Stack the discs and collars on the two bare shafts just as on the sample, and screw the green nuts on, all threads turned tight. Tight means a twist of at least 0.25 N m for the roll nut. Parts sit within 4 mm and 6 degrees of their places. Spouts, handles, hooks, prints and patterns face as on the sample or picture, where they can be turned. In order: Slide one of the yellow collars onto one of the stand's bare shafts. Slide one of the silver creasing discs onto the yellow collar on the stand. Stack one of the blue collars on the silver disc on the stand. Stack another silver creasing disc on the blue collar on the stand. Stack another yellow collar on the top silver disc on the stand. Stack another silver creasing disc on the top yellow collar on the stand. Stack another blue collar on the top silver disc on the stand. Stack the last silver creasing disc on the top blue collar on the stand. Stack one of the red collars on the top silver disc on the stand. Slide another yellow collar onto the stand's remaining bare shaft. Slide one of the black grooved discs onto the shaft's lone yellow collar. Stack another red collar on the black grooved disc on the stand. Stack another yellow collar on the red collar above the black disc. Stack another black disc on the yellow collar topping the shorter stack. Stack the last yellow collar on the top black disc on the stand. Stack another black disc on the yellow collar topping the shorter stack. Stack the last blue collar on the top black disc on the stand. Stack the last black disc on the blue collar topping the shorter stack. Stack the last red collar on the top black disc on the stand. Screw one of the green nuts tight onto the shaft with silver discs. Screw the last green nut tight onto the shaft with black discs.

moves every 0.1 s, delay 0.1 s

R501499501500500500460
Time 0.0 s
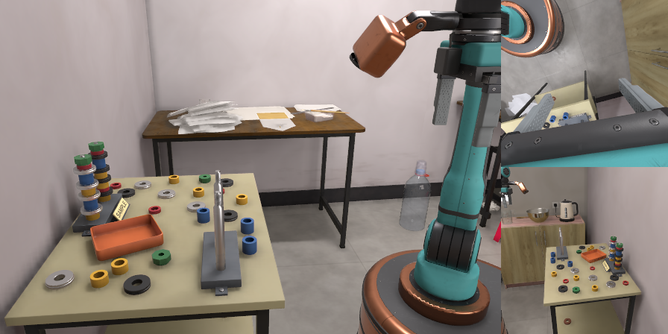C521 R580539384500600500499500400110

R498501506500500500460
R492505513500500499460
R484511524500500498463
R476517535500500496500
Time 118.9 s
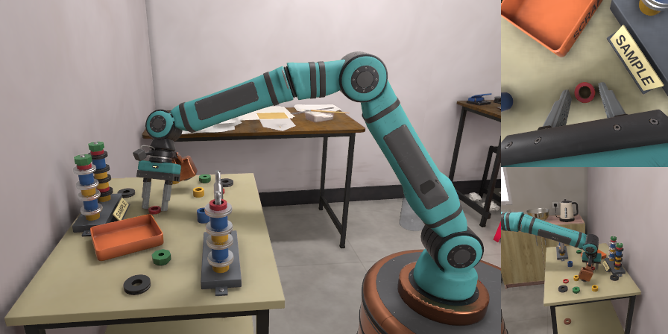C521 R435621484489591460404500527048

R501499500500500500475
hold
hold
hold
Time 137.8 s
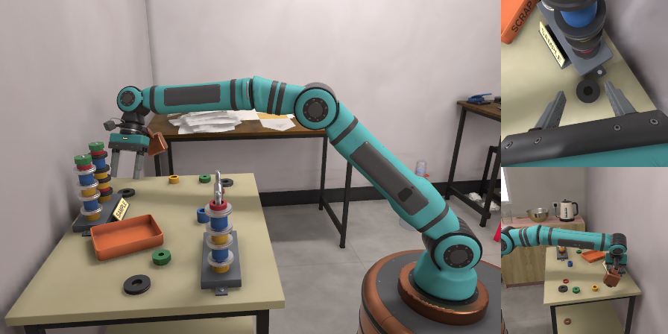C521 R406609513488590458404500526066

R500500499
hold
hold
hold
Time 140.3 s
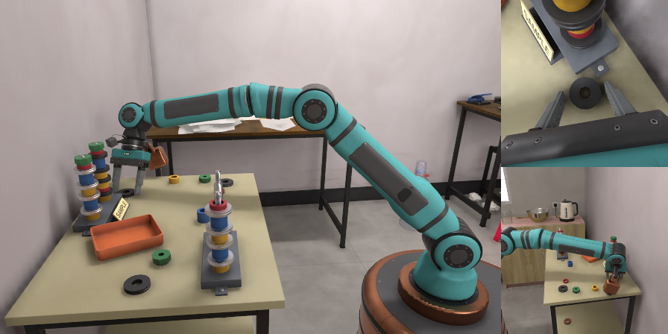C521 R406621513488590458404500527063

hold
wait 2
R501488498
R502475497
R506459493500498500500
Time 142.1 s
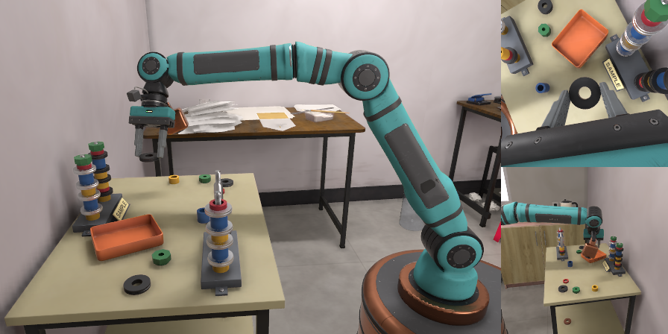C521 R436581483493590456401499515051

R550477454500495499500
R550478453500495499500
R550479453500496500500
R550481453500496500500
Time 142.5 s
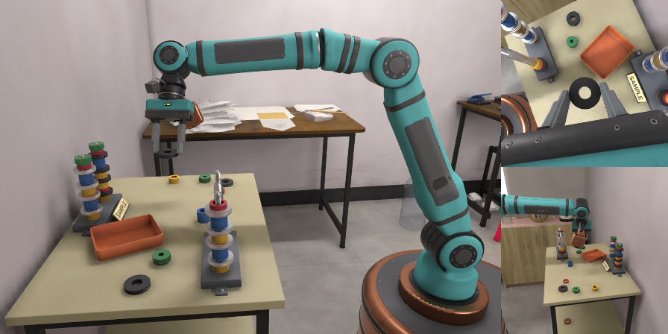C521 R452574468496590456400500510051

R551483453500496500500
R551487453500495500500
R549491455500495500500
R544496460
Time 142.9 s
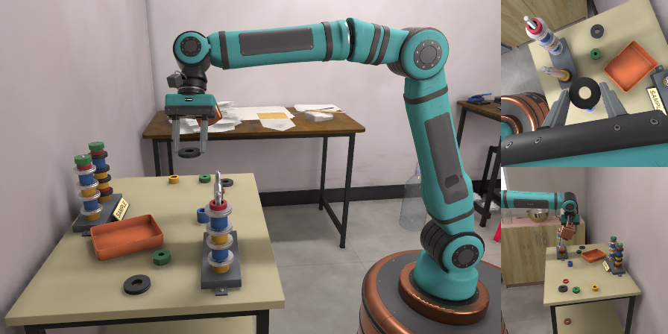C521 R468569452497590456400500505051

R537501466499497500500
R528504475
R520505482
R512503490500499499500
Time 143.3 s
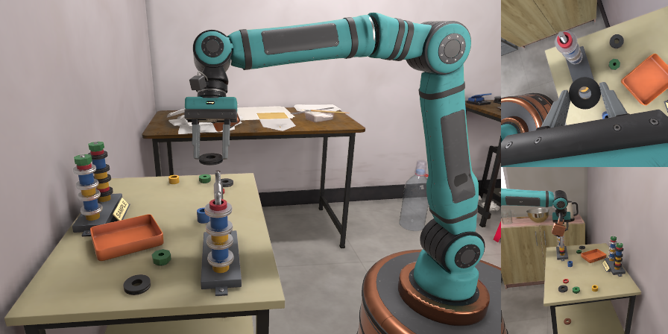C521 R481569440499590456400499502051

hold
hold
hold
R501499501
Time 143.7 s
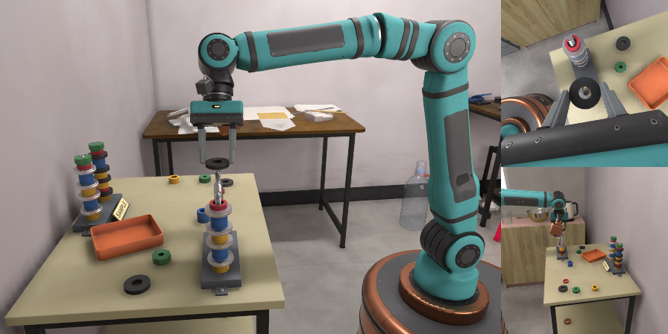C521 R484570437500590456400500501051

hold
hold
hold
R501499502
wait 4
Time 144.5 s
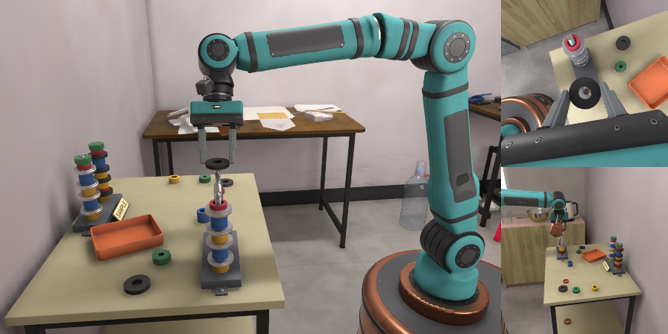C521 R484570438500590456400500501051

R501507501
R501515501
R501523501
R501525501
R501527501
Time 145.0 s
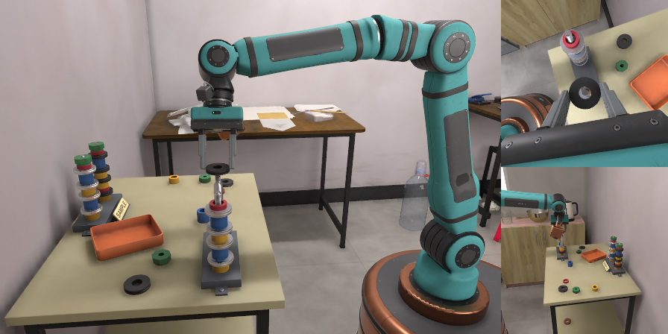C521 R484574438500590456400500501051

R501530501
R501536500
R501541500
R501541501
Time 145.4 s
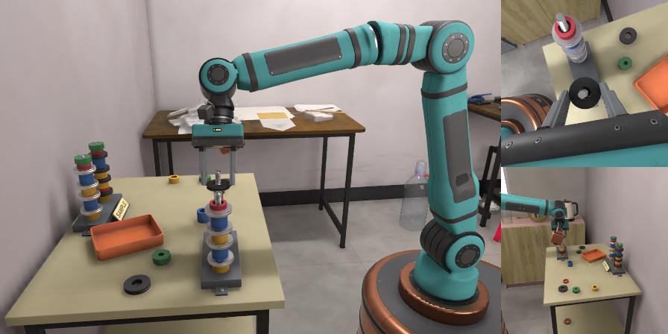C521 R484584438500590456400500501051

R501537501
R501529501
R501521501
R501512501
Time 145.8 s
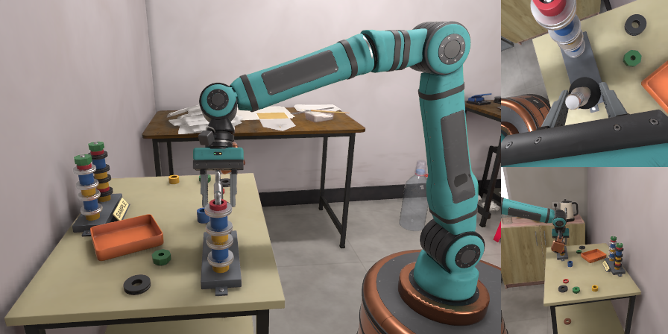C521 R484597438500590456400500501051

R501506501
hold
R501500501500500501513
hold
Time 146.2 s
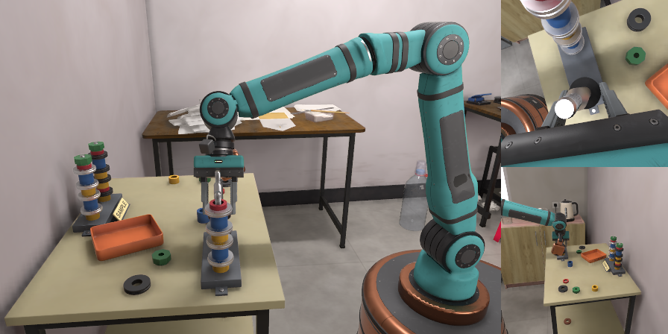C521 R484601438500590456400500501051

hold
R501499500500500500500
hold
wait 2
R498492507
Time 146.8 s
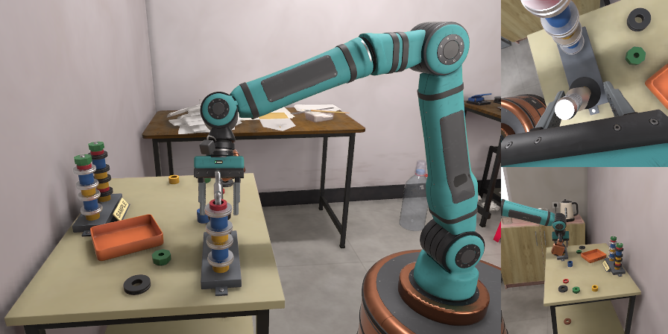C521 R484601438499590456400500501064

R494486516
R487483531
R481486543500500500484
R476491553
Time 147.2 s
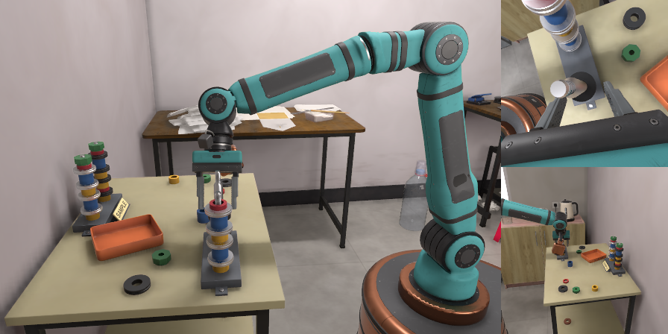C521 R482598442499590456400500501064

R474495559501500500500
R473498562
R473500563
R473502563
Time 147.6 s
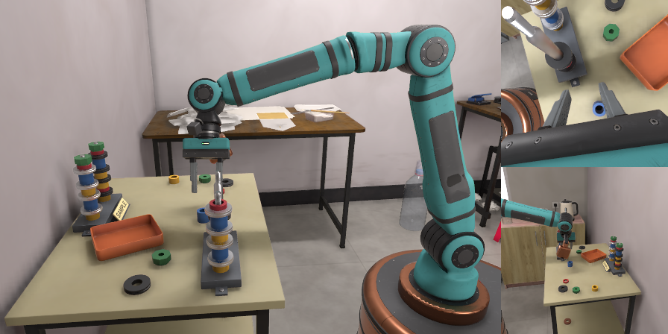C521 R474596460500590457400500500048

R472503563501500500500
R473503562
R472504562
R473505562
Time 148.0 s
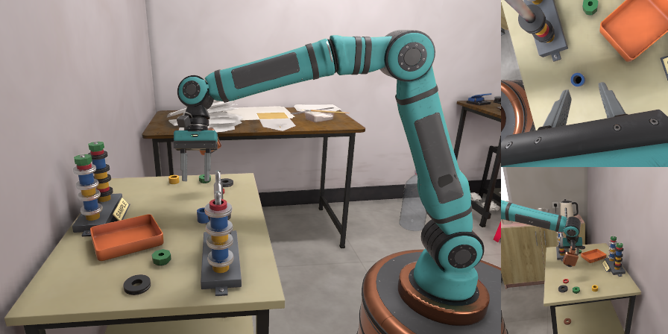C521 R464597481500590457400500500048

R472505562
R473506562501501500500
R472506562
R473507561502500500500
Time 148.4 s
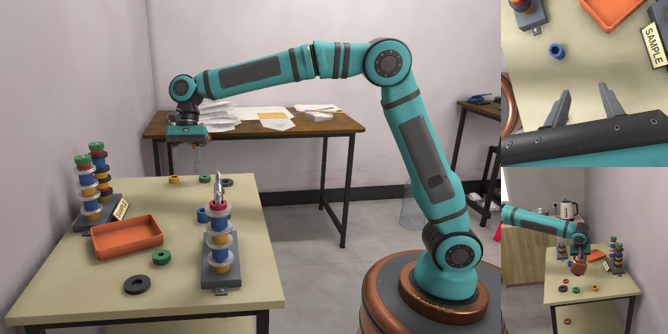C521 R455599501500590457400500500048

R473509561
R474511558
R476512554
R480514546
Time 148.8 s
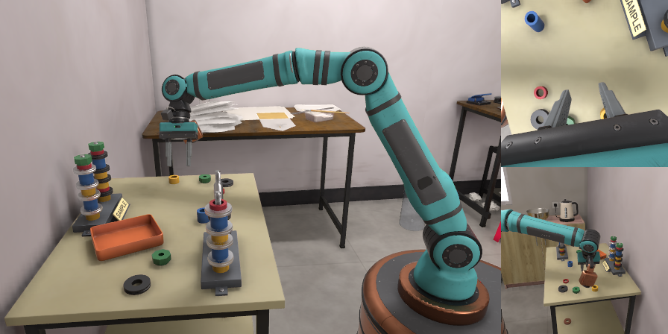C521 R446602521500591459400500500048

R484514537
R489513524
R494511514
R498507507
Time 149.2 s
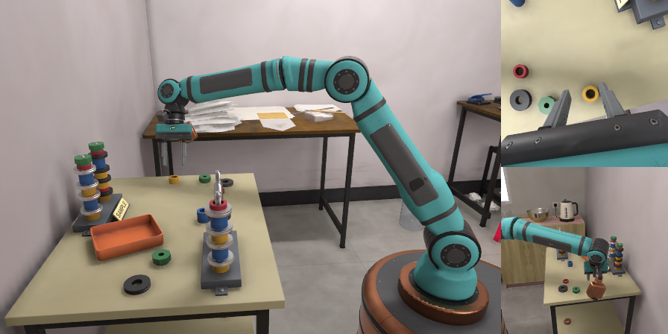C521 R440607535500591459400500500048

R499504503
R500502501
hold
R501499499
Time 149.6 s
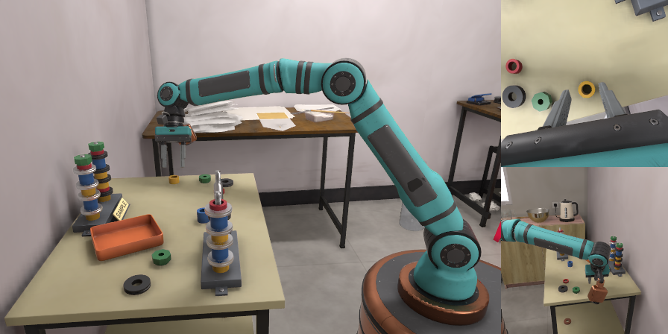C521 R439609537500591459400500500048

hold
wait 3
R501498497
hold
hold
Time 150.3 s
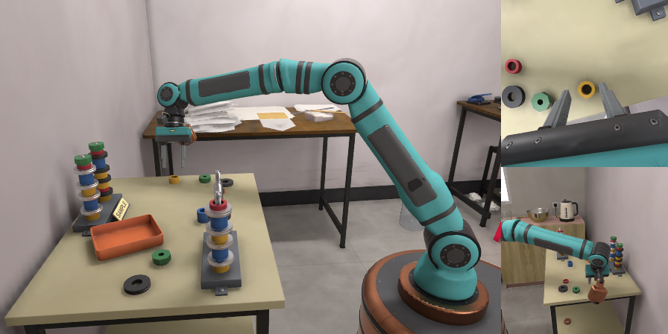C521 R439609537500591459400500500048

hold
hold
R500507500
R500516501
R500523501
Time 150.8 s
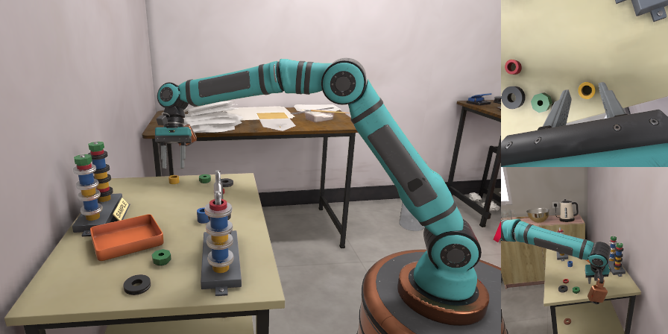C521 R439610536500591459400500500048

R500524500
R501518499
R501512499
R501507499
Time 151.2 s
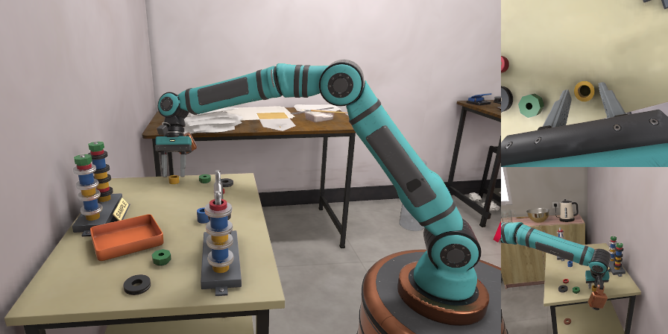C521 R439618537500591459400500500048

hold
hold
hold
R501499499501500501475
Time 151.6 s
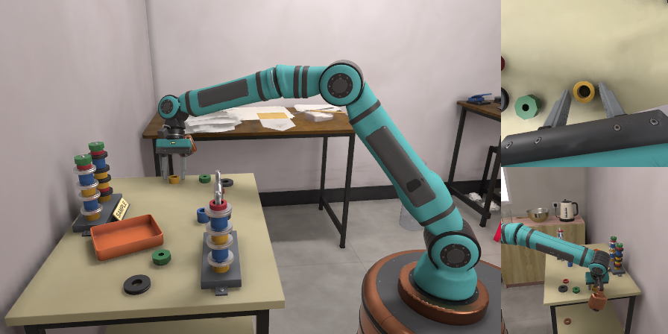C521 R439620537500591459400500500048

hold
hold
R501499500500500500500
hold
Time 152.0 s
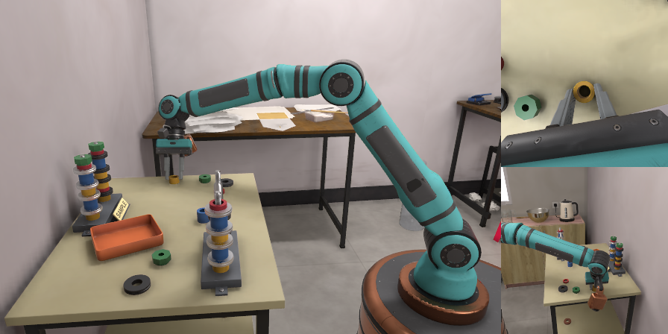C521 R439620537499591459400500500033

hold
hold
hold
R501489497
R503479492
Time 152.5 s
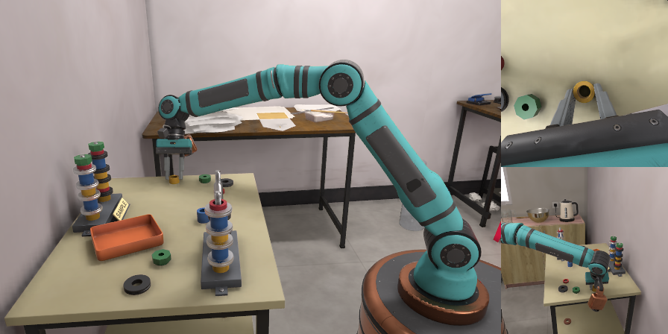C521 R439620537500591459400500500033

R509468480
R516463467
R522462455
R524462449
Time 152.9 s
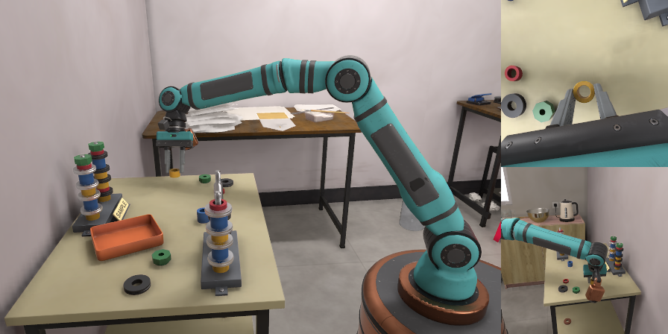C521 R441611530500591459400500501033

R526463445
R526464445
R527465444
R527465444
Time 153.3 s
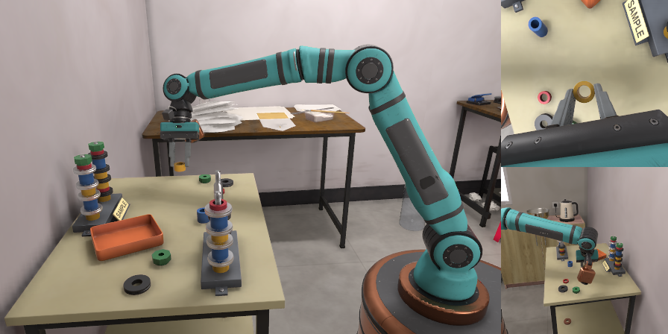C521 R450599513499591459400500501033

R527466444
R527466443
R527466444
R527467443
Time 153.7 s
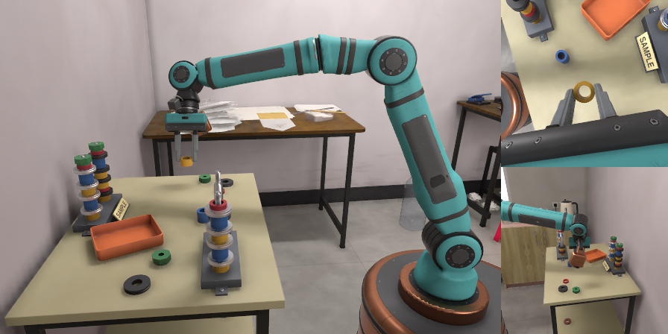C521 R458588494500591459400500501033

R527466444
R527467444
R527468444
R527468443
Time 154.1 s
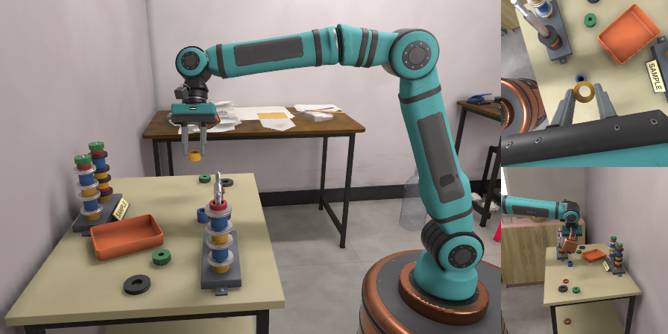C521 R467578476500591460400500501033

R528470442
R528471442
R528475443
R527480445
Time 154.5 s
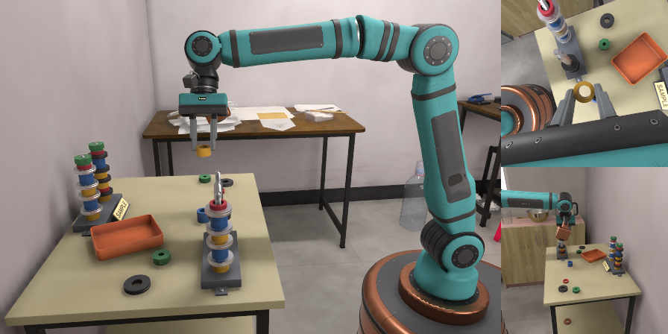C521 R475568457500592460400500501033

R524490451
R520499459
R514507472
R509511484
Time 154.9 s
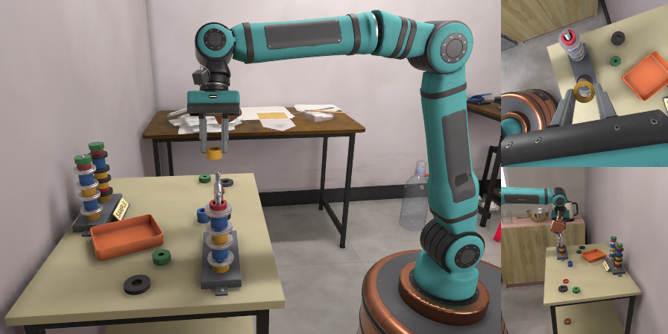C521 R483566441500591460400500501033

R504509493
hold
hold
hold
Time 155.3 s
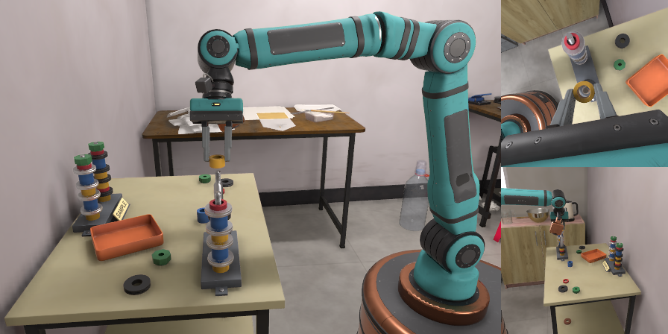C521 R484569438500591459400500500033

hold
hold
R501499502
hold
R501499502
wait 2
R501506501
R501514501
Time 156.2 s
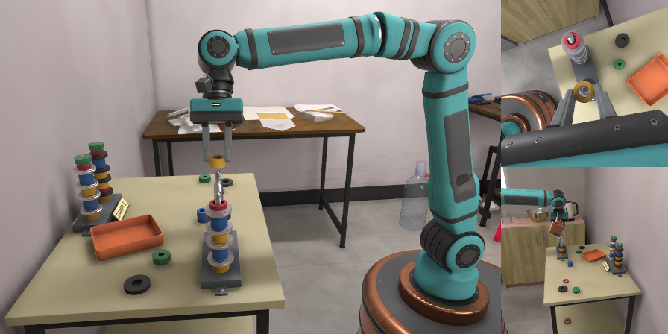C521 R484569439500591459400500500033

R501521501
R501524501
R501526501
R501527501
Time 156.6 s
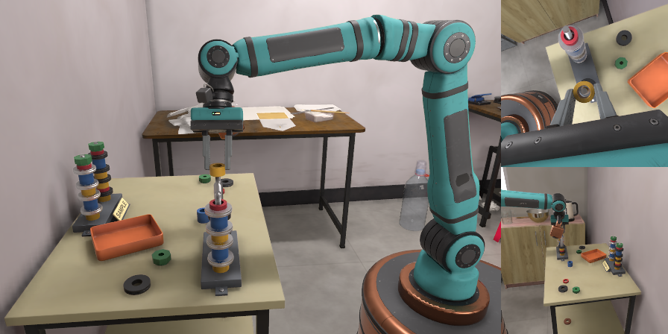C521 R484575439500591459400500500033

R501532500
R501536500
R501537501
R501534501
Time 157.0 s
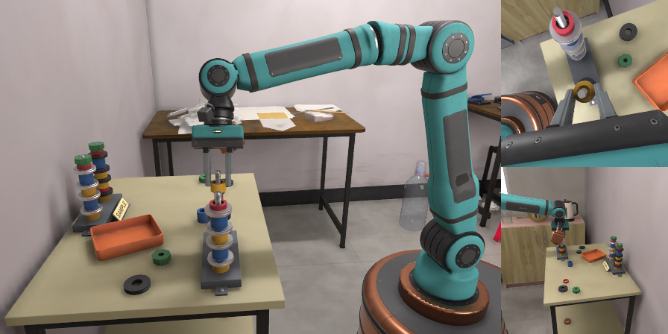C521 R484585438500591459400500500033

R501527501
R501520501
R501512501
hold
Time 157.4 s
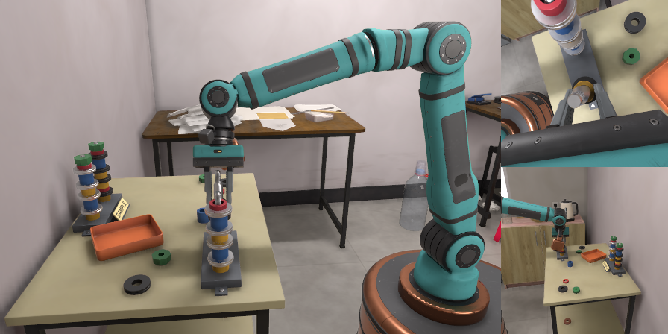C521 R484595439500591459400500500033

R501502501
R501500501500500500513
R501499501
hold
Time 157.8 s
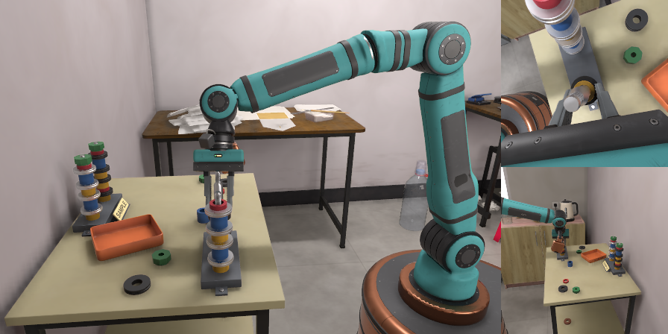C521 R484597439500591459400500500046

R501498500
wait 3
R501494510
R501489522
R501486539500497500500
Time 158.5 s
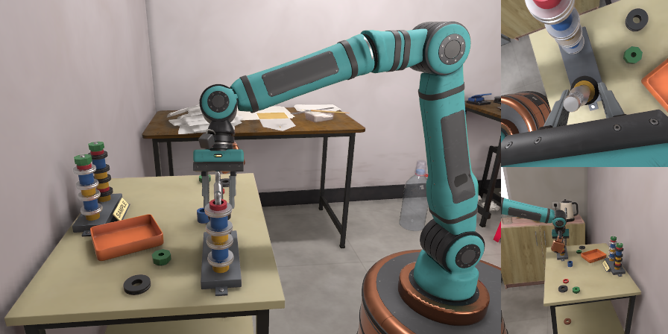C521 R484597439500591459400500500046

R501487553500494500520
R500492563499491500500
R499498568499489500500
R499503570499488500500
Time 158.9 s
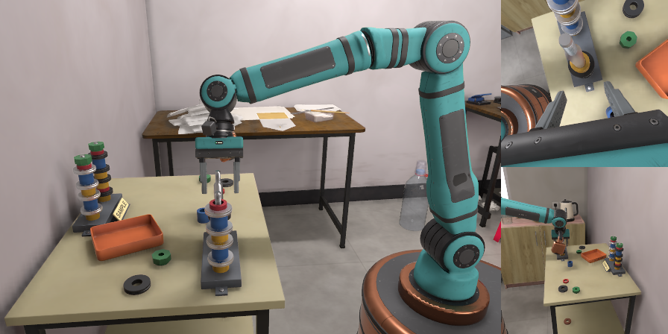C521 R484593454502591459400500495066

R499507570500488500500
R500509570500488500500
R500511569500488500500
R499514569500487500500
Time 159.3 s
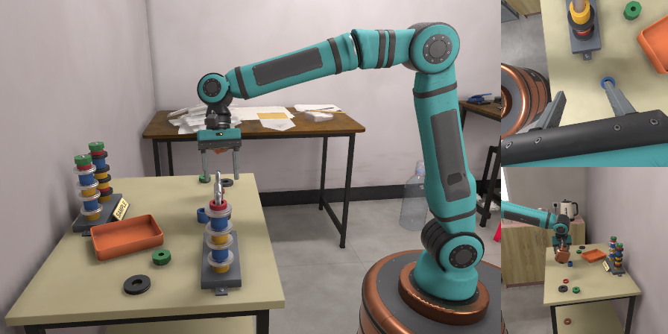C521 R483595477507591459402500482066

R499516569500487500500
R499518569500487500500
R499518568499488500500
R499518566500488499500
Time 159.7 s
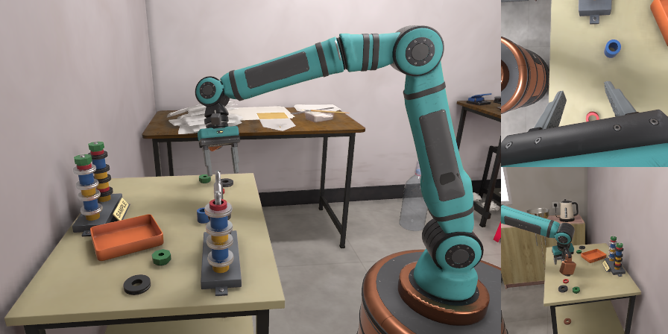C521 R483600499513590459405499468066

R499517564500489499500
R499515557500490499500
R500513549500491500500
R500509537500494500500
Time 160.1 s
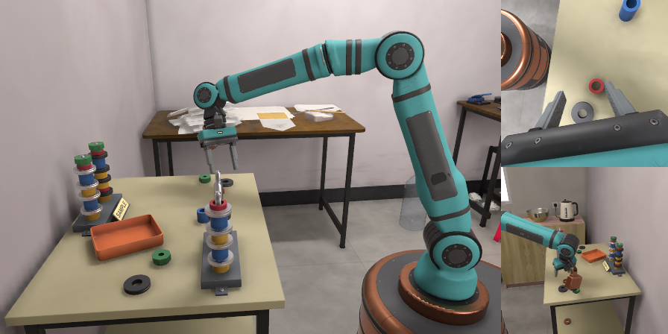C521 R482606521519590461410500456066

R500507526
R500504515
hold
hold
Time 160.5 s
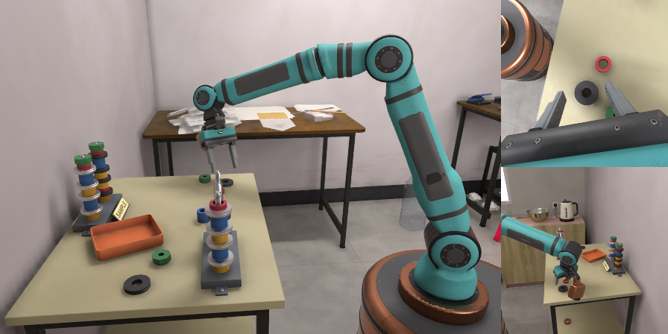C521 R482610531522590461413500451066

hold
R501498499
hold
R501498498
R501498497
hold
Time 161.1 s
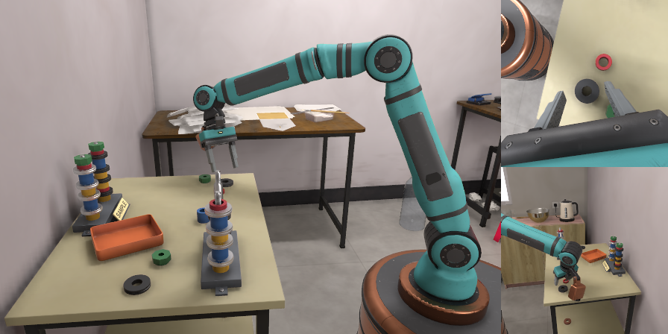C521 R482610532521590462413500451066

hold
hold
hold
R501508500
R501518500
